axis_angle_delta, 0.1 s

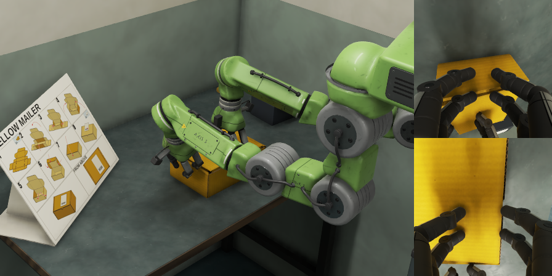R 575 23 897, 3 0 -100, -100 0 -3, 46, tips 18 -30 146, 18 32 147, -18 31 147, -18 -34 146. L 616 139 888, 24 -43 -87, 96 0 26, 20, tips 19 18 147, 18 -18 147, -18 -16 146, -18 18 147. Base. Camera -514 1202 1876, 61 -61 -50, -70 -72 3

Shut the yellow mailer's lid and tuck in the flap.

right position: -0.1 -0.1 -0.8; rotation: -0.04 1.00 0.00 4.7; gripper: 4.3; thumb: 0.0 -0.3 0.1; index: 0.0 0.1 0.0; middle: 0.0 0.2 0.0; ring: 0.0 0.2 0.1
left position: -0.2 -0.2 -0.8; rotation: 0.73 0.68 0.09 0.6; thumb: 0.0 -0.1 0.0; middle: 0.0 -2.6 0.5; ring: 0.0 0.0 0.0
base: 0.0 0.0 0.0
